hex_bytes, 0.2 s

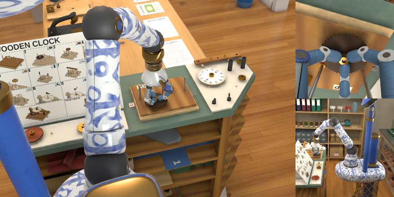R -9 841 964, 1 100 0, -100 1 3, 11, tips 0 -15 132, 12 6 132, -12 6 132. Base. Camera 1788, -3 65 76, 100 5 0

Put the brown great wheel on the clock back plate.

800800800800800800FFF800800800800800800800800800800800800
